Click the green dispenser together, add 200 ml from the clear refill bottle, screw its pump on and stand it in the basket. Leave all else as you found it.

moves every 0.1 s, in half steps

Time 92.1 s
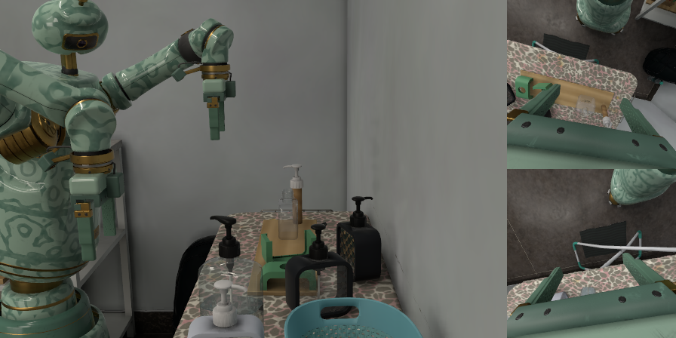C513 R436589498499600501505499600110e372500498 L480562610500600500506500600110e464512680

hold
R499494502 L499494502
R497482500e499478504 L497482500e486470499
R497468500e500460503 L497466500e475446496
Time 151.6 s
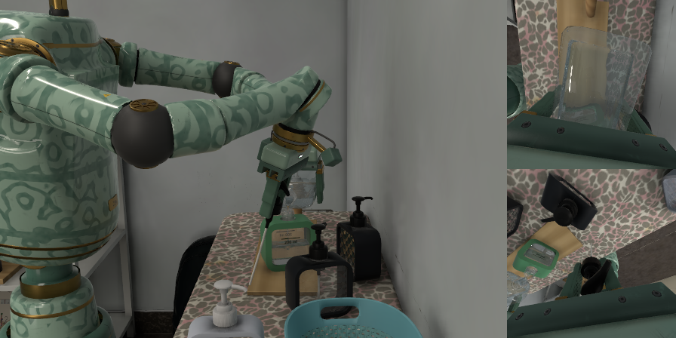C513 R508580513472595513458500409033e464535463 L524596585506598519596500472095e487532639

hold
hold
hold
hold
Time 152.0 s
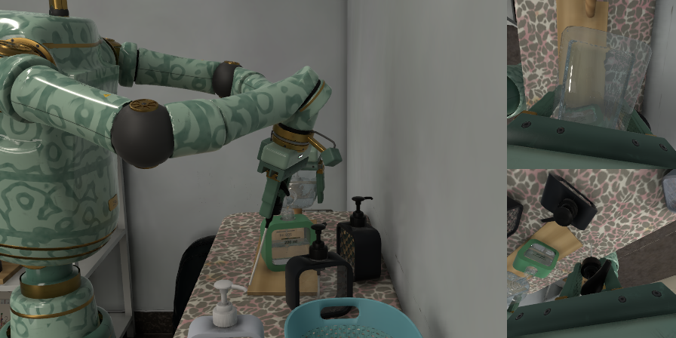C513 R508580513472595513458500409033e464535463 L524596585506598519596500472095e487532638

hold
hold
hold
hold
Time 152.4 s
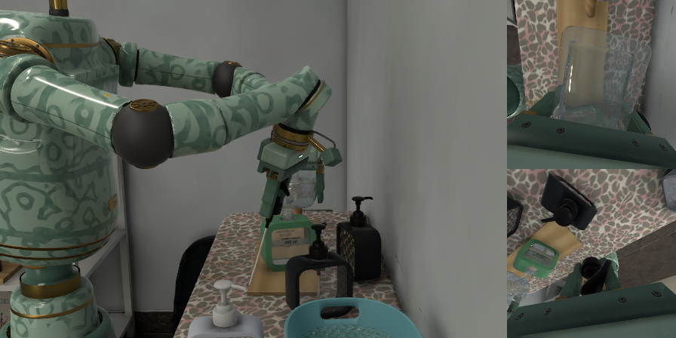C513 R508580513472595513458500409033e464535463 L524596585506598519596500472095e487532638

hold
hold
hold
hold
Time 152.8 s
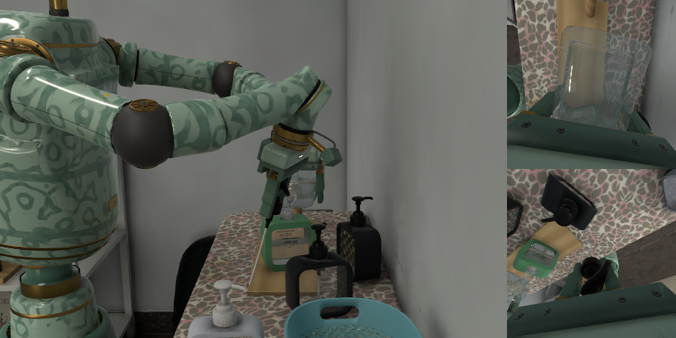C513 R508580513472595513458500409033e464535463 L524596585506598519596500472095e487532638

hold
hold
hold
hold
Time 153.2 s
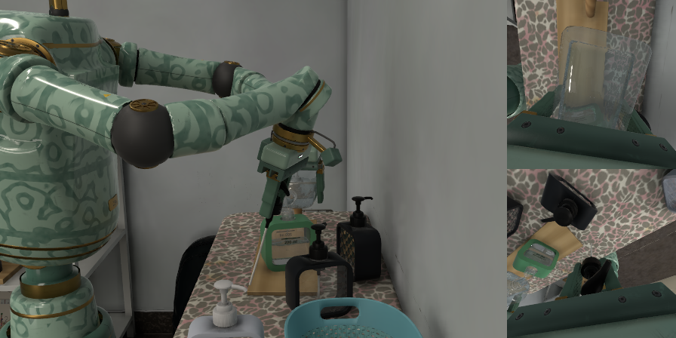C513 R508580513472595513458500409033e464535463 L524596585506598519596500472095e487532638

hold
hold
hold
hold
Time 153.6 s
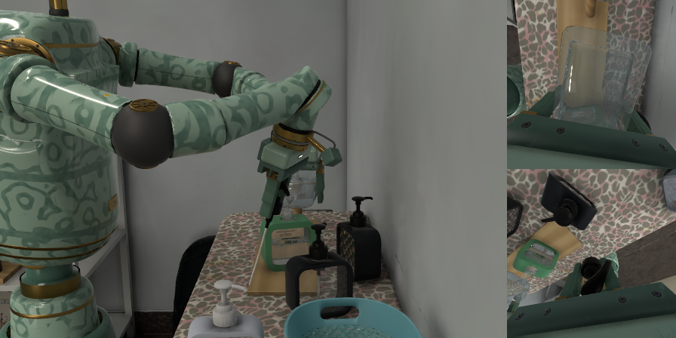C513 R508580513472595513458500409033e464535463 L524596585506598519596500472095e487532638

hold
hold
hold
hold
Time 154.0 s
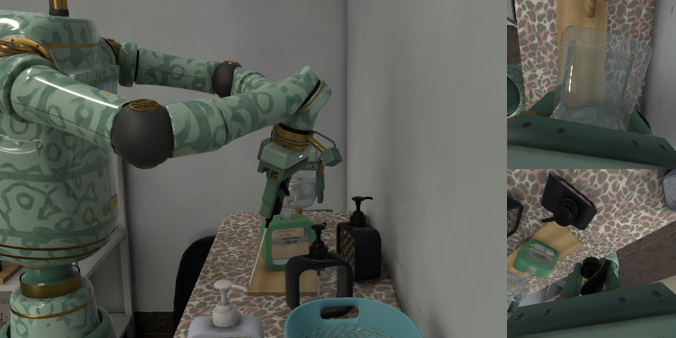C513 R508580513472595513458500409033e464535463 L524596585506598519596500472095e487532638

hold
hold
hold
hold
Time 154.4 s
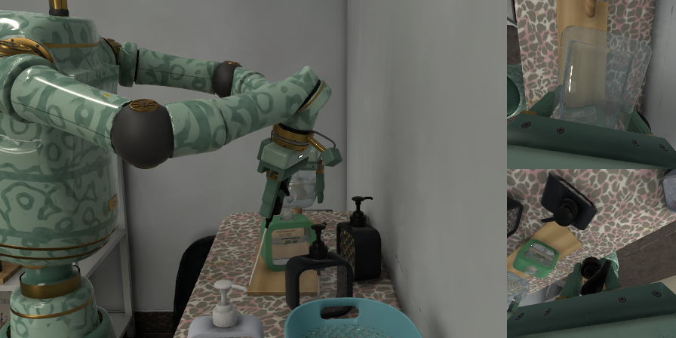C513 R508580513472595513458500409033e464535463 L524596585506598519596500472095e487532638

hold
hold
hold
hold
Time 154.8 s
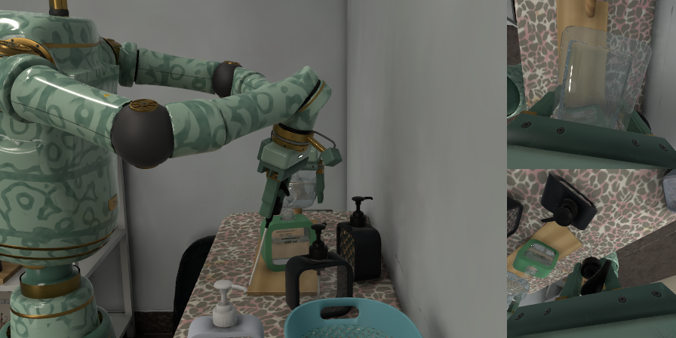C513 R508580513472595513458500409033e464535463 L524596585506598519596500472095e487532638

hold
hold
hold
hold
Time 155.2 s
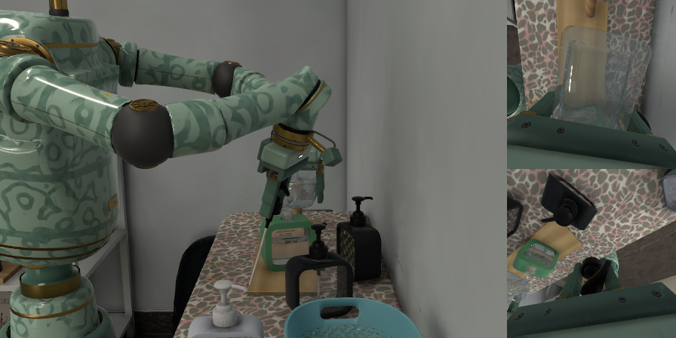C513 R508580513472595513458500409033e464535463 L524596585506598519596500472095e487532638

hold
hold
hold
hold
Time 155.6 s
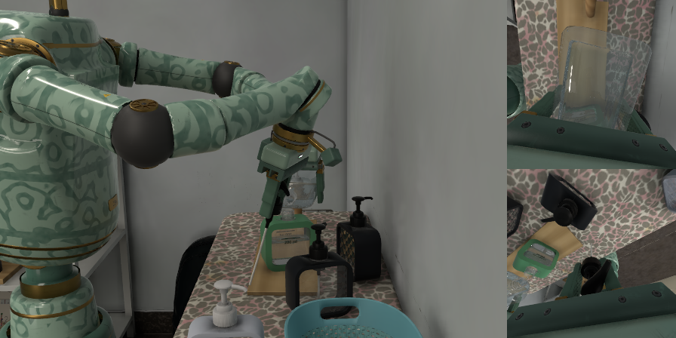C513 R508580513472595513458500409033e464535463 L524596585506598519596500472095e487532638

hold
hold
hold
hold
